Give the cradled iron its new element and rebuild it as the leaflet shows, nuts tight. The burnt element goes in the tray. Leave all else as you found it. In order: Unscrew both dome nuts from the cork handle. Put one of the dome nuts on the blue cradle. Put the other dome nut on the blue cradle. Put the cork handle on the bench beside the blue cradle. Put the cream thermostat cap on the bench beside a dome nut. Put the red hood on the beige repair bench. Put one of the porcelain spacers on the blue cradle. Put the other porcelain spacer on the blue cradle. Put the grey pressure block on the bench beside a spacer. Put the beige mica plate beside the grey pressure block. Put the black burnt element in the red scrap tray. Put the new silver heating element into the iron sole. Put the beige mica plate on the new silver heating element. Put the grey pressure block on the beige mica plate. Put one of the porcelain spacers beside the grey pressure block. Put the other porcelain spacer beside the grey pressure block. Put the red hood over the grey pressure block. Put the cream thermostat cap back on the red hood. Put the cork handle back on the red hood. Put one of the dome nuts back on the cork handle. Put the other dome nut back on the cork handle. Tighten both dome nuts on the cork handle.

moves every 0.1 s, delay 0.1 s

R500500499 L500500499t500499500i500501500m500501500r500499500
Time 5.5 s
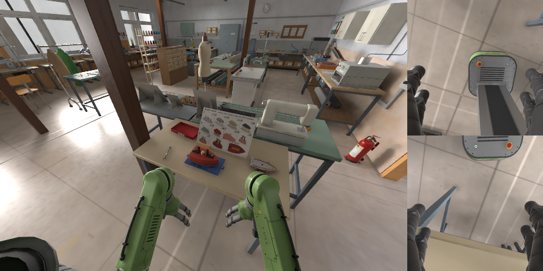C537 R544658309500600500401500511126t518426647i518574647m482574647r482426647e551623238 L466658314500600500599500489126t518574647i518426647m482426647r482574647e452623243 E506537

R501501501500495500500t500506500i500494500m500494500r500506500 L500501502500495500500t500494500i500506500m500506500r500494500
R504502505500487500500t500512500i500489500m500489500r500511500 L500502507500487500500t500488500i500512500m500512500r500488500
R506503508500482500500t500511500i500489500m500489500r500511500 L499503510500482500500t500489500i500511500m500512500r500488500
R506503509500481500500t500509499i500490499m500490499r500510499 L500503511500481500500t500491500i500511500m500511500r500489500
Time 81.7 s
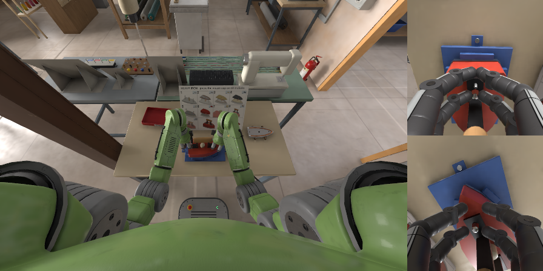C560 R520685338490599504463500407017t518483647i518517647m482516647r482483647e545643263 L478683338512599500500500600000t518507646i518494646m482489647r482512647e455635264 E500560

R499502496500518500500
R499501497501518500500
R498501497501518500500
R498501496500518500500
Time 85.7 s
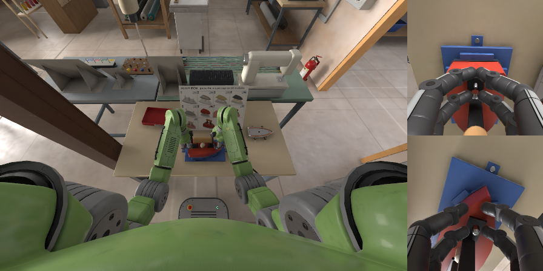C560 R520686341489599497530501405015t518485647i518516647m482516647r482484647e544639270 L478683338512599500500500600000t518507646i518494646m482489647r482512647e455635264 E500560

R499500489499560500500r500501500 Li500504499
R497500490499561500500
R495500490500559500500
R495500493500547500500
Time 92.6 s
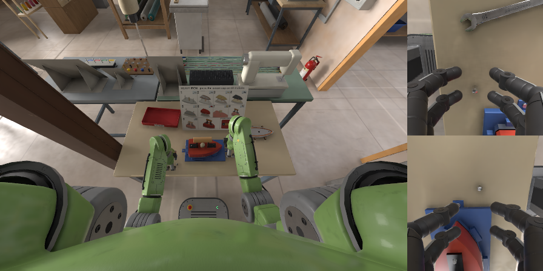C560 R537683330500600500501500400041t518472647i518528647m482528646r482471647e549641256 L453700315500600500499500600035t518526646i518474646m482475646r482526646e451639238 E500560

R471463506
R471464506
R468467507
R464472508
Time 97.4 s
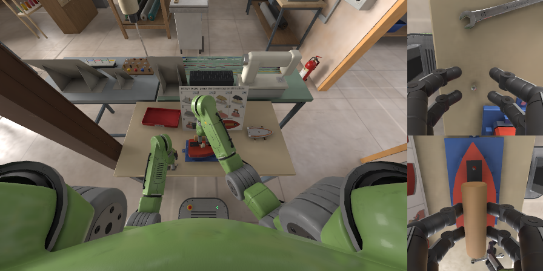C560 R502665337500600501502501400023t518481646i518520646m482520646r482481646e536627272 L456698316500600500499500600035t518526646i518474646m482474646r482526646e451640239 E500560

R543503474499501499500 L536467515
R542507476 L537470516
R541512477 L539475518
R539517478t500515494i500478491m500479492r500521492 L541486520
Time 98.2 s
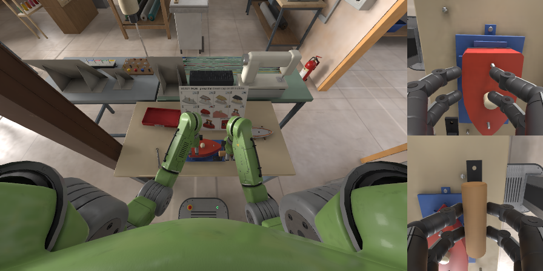C560 R536675319500600500502500400023t518481646i518520646m482520646r482481646e550634246 L489681333499600500499500600035t518526646i518474646m482474646r482526646e459635264 E500560

R521531486 L535500516
R512523491 L521500509
R504513496
R500506499
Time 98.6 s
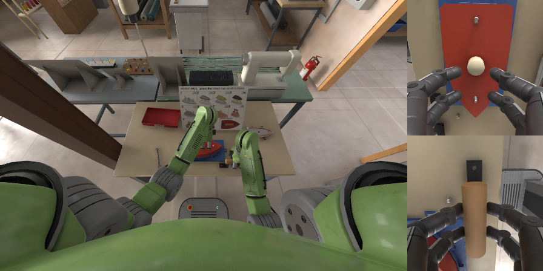C560 R544688313500600500501500400023t518481646i518520646m482520646r482481646e550638237 L503681339499600499499501600035t518526646i518474646m482474646r482526646e466633274 E500560

R499502499t500511496i500483494m500484494r500516494
R499500499t500504499i500494499m500494499r500506499
Rt500499500i500501500m500501500r500499500
Rt500499500i500501500m500501500r500499500
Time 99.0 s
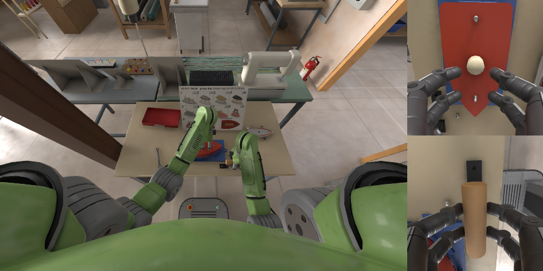C560 R545690313501600500501500400024t518480646i518520646m482520646r482480646e551639237 L504681339500600500499500600035t518526646i518474646m482474646r482526646e467633273 E500560

Rt500498500i500501500m500501500r500498500
Rt500498500i500502500m500502500r500498500
Rt500495500i500505500m500505500r500494500
Rt500495500i500505500m500506500
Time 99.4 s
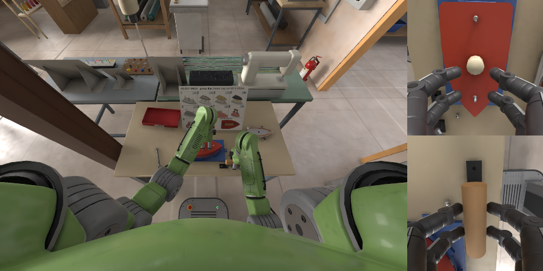C560 R545690313501600500501500400030t518477646i518523646m482523646r482477646e550639237 L504681339500600500499500600035t518526646i518474646m482474646r482526646e466633273 E500560

Ri500504500m500504500
hold
Rt500499500r500499500
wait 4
R498499498 L499500499
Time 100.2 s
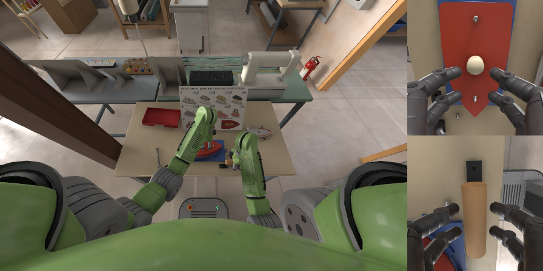C560 R545690313501600500501500400039t518472646i518528646m482528646r482472646e550639237 L504681339500600500499500600035t518526646i518474646m482474646r482526646e466633273 E500560

hold
hold
L499499499
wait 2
R500496499
R500492499
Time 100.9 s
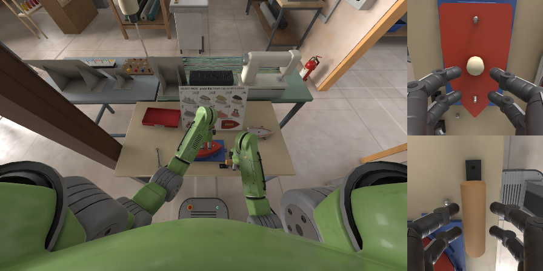C560 R544690313501600500501500400039t518472646i518528646m482528646r482472646e550639237 L503681339500600500499500600035t518526646i518474646m482474646r482526646e466633273 E500560

R499486499
R499482499t500497500i500503500m500503500r500497500 L500501499
R501483499t500491500i500509500m500509500r500491500 L499508499
R503486499t500486500i500514500m500514500r500486500 L499516499
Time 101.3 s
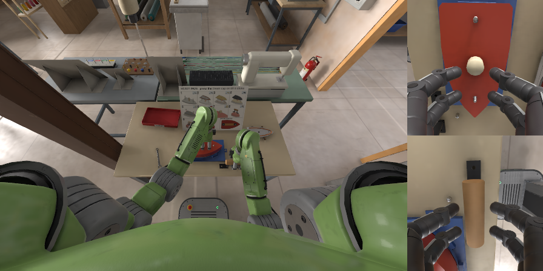C560 R544685313501600500501500400041t518471646i518528647m482528646r482472646e550637238 L503682339500600500499500600035t518526646i518474646m482474646r482526646e466633273 E500560

R503491500t500484500i500517500m500517500r500483500 L499515499
Rt500483500i500518500m500518500r500482500 L500510499
Rt500483500i500519500m500519500r500481500
Rt500483500i500519500m500519500r500481500
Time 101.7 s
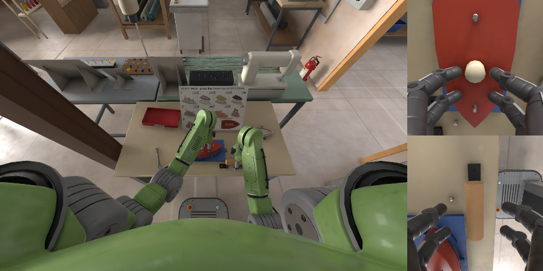C560 R546681313501600500501500400077t518453647i518546647m482546646r482454647e550636238 L503688339500600500499500600035t518526646i518474646m482474646r482526646e466635273 E500560

Rt500488500i500516500m500516500r500484500 L499499499
Rt500490500 Lt500498500i500502500m500502500r500498500
Lt500496500i500504500m500505500r500495500
Lt500496500i500504500
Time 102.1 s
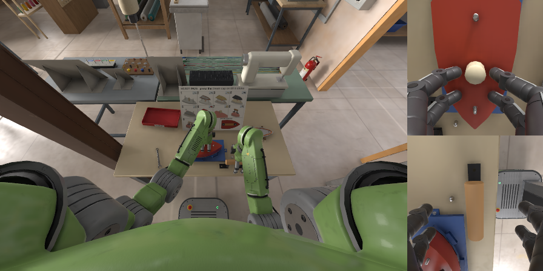C560 R546681313501600500501500400116t518435647i518567647m482567647r482433647e550636238 L503688339500600500499500600035t518525646i518475646m482474646r482526646e466635273 E500560

Lt500496500i500504500m500505500r500496500
Lt500496500i500504500m500505500r500496500
Lt500496500i500504500r500496500
Lt500501500i500499500m500505500r500496500
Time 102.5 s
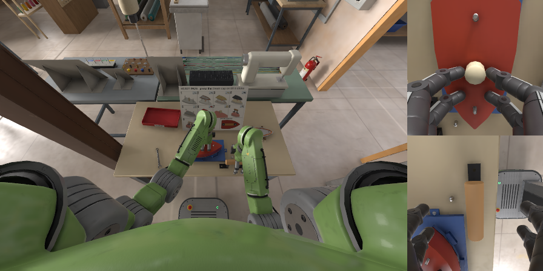C560 R546681313501600500501500400120t518432647i518568647m482568647r482432647e550636238 L503688339500600500499500600025t518520646i518479646m482480646r482521646e466635273 E500560

Li500499500m500505500r500496500
Lr500496500
Lm500505500r500496500
Lm500505500r500495500
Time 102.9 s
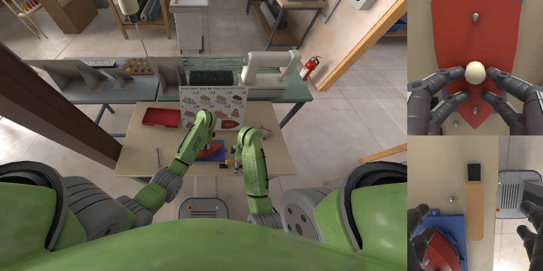C560 R546681313501600500501500400120t518432647i518568647m482568647r482432647e550636238 L503688339500600500499500600027t518521646i518478647m482485646r482516646e466635273 E500560

Lm500505500
Lm500505500r500495500
Lm500505500r500495500
Lm500505500r500495500
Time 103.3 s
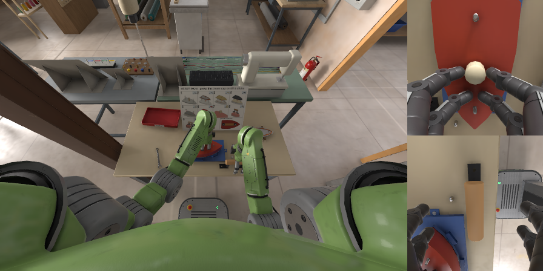C560 R546681313501600500501500400120t518432647i518568647m482568647r482432647e550636238 L503688339500600500499500600027t518521646i518478647m482491647r482511646e466635273 E500560

Lr500495500
Lt500494498i500510497m500509496r500492496
Lt500481493i500528488m500526484r500474485
Lt500500501i500501500m500503499r500497499
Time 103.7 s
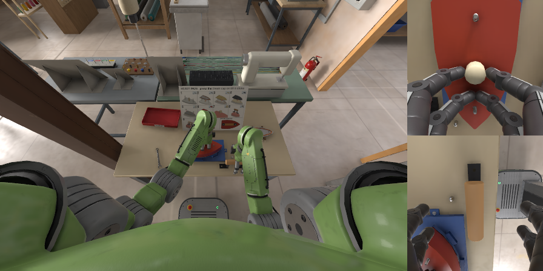C560 R546681313501600500501500400120t518432647i518568647m482568647r482432647e550636238 L503688339500600500499500600023t518520646i518480646m482495647r482506646e466635273 E500560

Lt500488496i500519493m500520490r500480490
Lt500476488i500535481m500535475r500465476
Lt500468482i500544471m500543464r500457465
hold
L500497499t500469482i500544471m500543464r500457465
L500494499t500469483
L500493499
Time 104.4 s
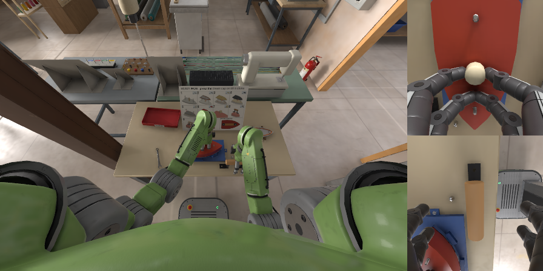C560 R546681313501600500501500400120t518432647i518568647m482568647r482432647e550636238 L503688339500600500499500600020t519518645i518482646m482496646r482505646e466635272 E500560

L500494499
L500496498
L500497499t500474487i500538478m500538472r500463473
R499500499 L499497500t500481491i500530485m500531480r500470481
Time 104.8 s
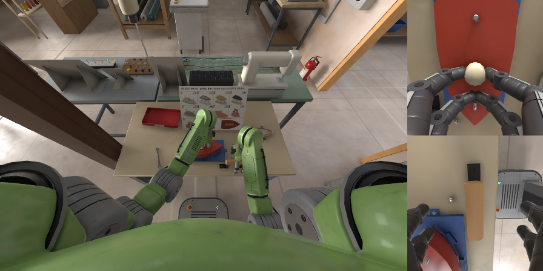C560 R546681313501600500501500400120t518432647i518568647m482568647r482432647e550636238 L503686339500600500499500600019t519517645i518482646m482496646r482505646e466635273 E500560

L499497500t500487495i500522491m500523487r500477488
L500497499
L500496498
L499491498
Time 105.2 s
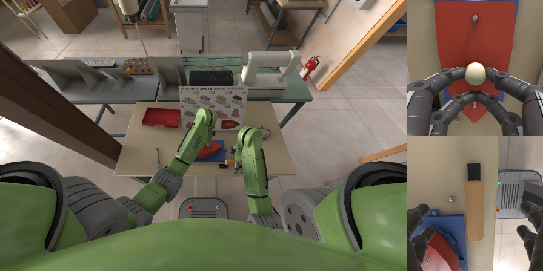C560 R545681313501600500501500400120t518432647i518568647m482568647r482432647e550636238 L503685339500600500499500600021t519519646i518482646m482496646r482506646e466634273 E500560

L499487499
L499491499
L500497499
hold
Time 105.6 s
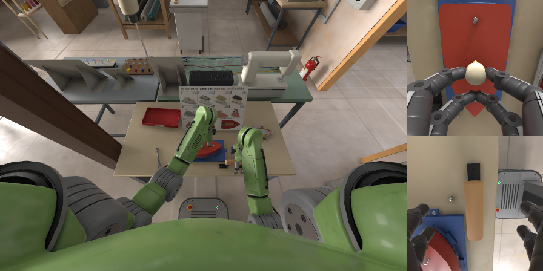C560 R545681313501600500501500400120t518432647i518568647m482568647r482432647e550636238 L503681339500600500499500600021t519519646i518482646m482496646r482506646e466633273 E500560

hold
L480501495
R497499501 L460501491
R480499509 L451502489t500483493i501524490m500526485r500474485
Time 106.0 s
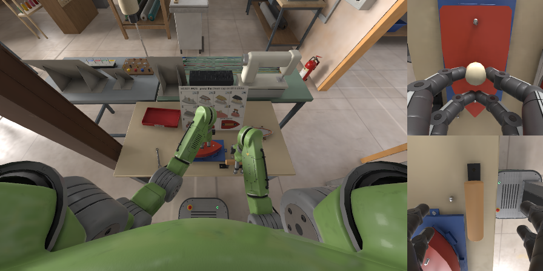C560 R545681313501600500501500400120t518432647i518568647m482568647r482432647e550636238 L500681339500600500499500600021t519519646i518482646m482496646r482506646e465634272 E500560

R463499518 L451502489t500480491i501528487m500530481r500470481
R455499524 L451504490t500477489i501532483m500534477r500466477
R454499526500500501500 L453506491t499474487i501536480m500537473r500463473
R454499526 L456513491t499471485i501540476m500540468r500459469
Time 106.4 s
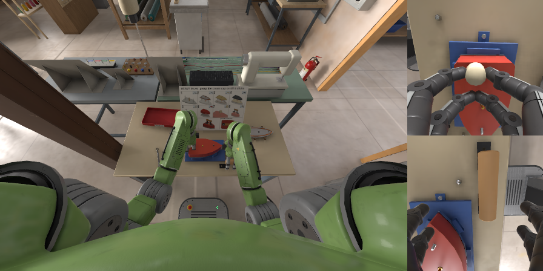C560 R533681320501600500501500400120t518432647i518568647m482568647r482432647e549637248 L480682335501600500499500600020t519518646i518482646m482496646r482505646e457636263 E500560

R454500525 L458520491t500468482i501543472m500543464r500457464
R455502523 L461525491
R455503523 L464529491t500474487i501537479m500538472r500462472
R458503522 L471534493t500481491i501529486m500531480r500470481
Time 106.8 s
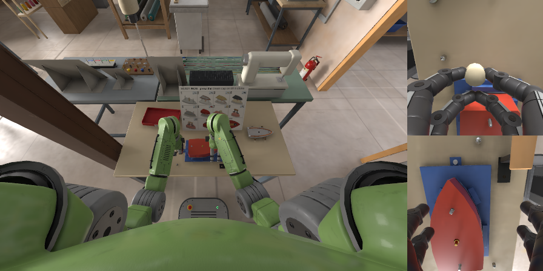C560 R514682331501600499501499400120t518432647i518568647m482568647r482432647e543636262 L462690331501600500499500600019t519517645i518482645m482496646r482505646e452638255 E500560

R465503519 L480536495t500478490i501532484m500533477r500467478
R479502512 L490527497t500475488i501537480m500537473r500463474
L498515498t500472485i501540476m500540468r500460469
L501506499t500473486i501539477m500540470r500461470
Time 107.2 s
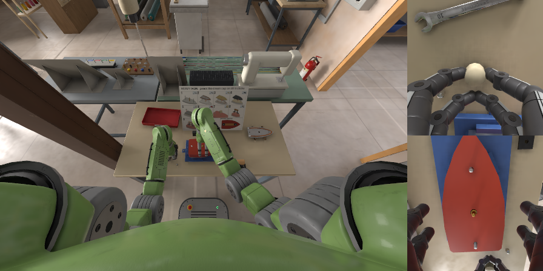C560 R500683339501600499501499400120t518432647i518568647m482568647r482432647e536635273 L453704329501600499499501600019t518518645i518482646m482496646r482505646e452642252 E500560

L501502499t500481492i500528487m500529482r500472483
L501500498t500494498i500510497m500511495r500489495
Lt500501500i500500501m500499500r500501500
Lt500501500i500499500
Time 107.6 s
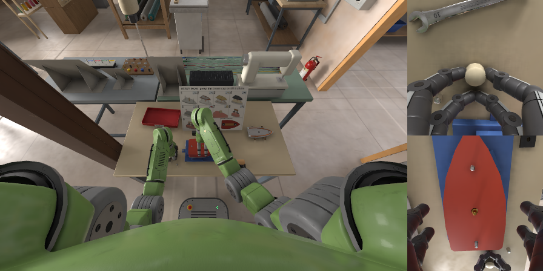C560 R499683339500600500501500400120t518432647i518568647m482568647r482432647e535635273 L452706329500600500499500600020t518518646i518482646m482495647r482506646e451642252 E500560

Lt500501499i500499499m500499499r500501499
Lt500501499i500499499m500498499r500501499
Lt500505500i500495500m500494500r500506500
Lt500513501i500487500m500483500r500517500
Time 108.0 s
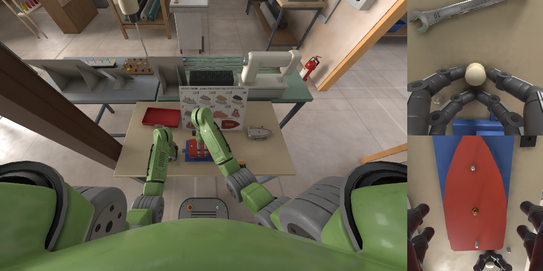C560 R499683339500600500501500400120t518432647i518568647m482568647r482432647e535635272 L453706329500600500499500600025t518521645i518479646m482493646r482508646e452642252 E500560

Lt500510501i500490500m500480500r500519500
Lt500505500i500495500m500485500r500514500
Lt500499500i500501500
Lt500497500i500503500
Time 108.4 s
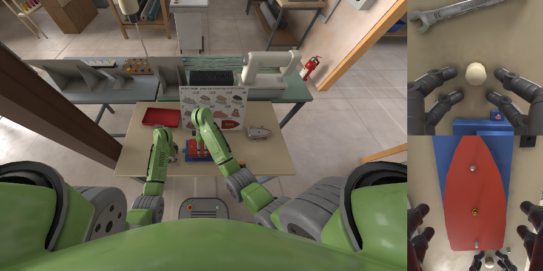C560 R499683339500600500501500400120t518432647i518568647m482568647r482432647e535635273 L453706329500600500499500600046t518531646i518469646m482475646r482525646e451642252 E500560

hold
Lm500499500r500501500
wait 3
R501499499
L502499499
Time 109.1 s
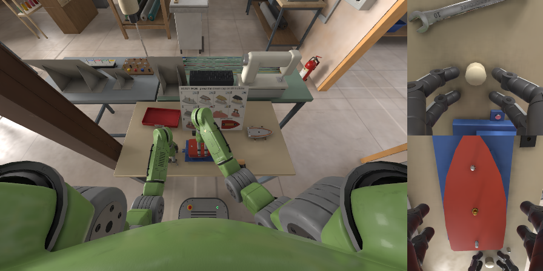C560 R499683339500600500501500400120t518432647i518568647m482568647r482432647e535635273 L453706329500600500499500600040t518528646i518472646m482472646r482528646e451642252 E500560

hold
R501500499
hold
hold
R501517499500499500500 L500496499
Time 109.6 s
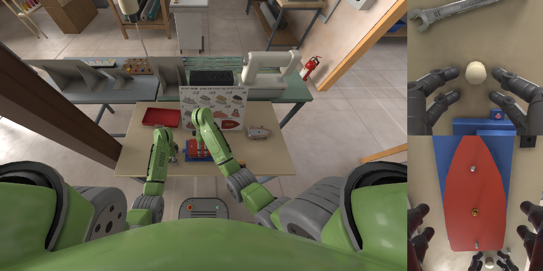C560 R499683339500600500501500400120t518432647i518568647m482568647r482432647e535635272 L453706329500600500499500600040t518528646i518472646m482472646r482528646e451642252 E500560

R501533499501498500500 L500492499
R501532498501498501500 L500487500
R500520499t500504500i500498500m500497500r500502500 L500483500
R501509499t500510500i500492500m500492500r500508500 L501487499
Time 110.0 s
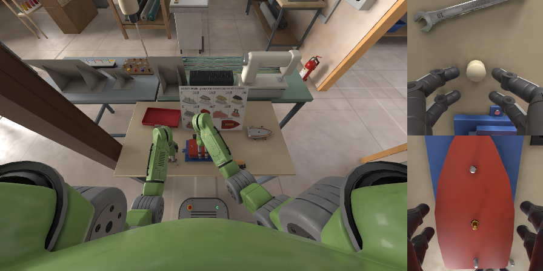C560 R500693339500600500503500400120t518432647i518568647m482568647r482432647e536638271 L453703329500600500499500600040t518528646i518472646m482472646r482528646e451641252 E500560

R501503499500500500500t500512500i500489500m500488500r500511500 L501494498t500498500i500502500m500502500r500498500
Rt500509500i500489500m500489500r500511500 L501497499t500496500i500504500m500505500r500495500
Rt500506500i500496500m500500499r500499500
Rt500493500i500501500m500498500r500501500 L500498500t500496500i500504500m500505500r500496500
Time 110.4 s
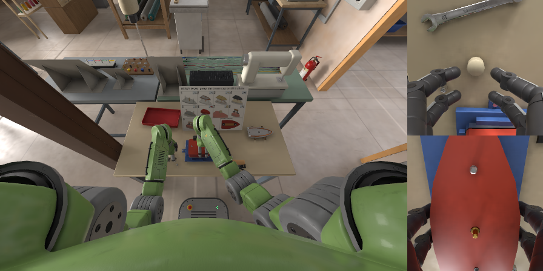C560 R500696339500600500503500400099t518443647i518558647m482560646r482440647e536639271 L453699329500600500499500600037t518527646i518474646m482474646r482526646e451641252 E500560

Rt500508502i500479501m500476501r500523501 Lt500496500i500504500r500497500
Rt500524501i500457496m500455497r500545497 L500499499i500505500m500505499r500495499
Rt500538497i500443488m500441489r500560489 Lt500487496i500519494m500520493r500480493
R500499499 Lt500498499i500503499m500504499r500496499
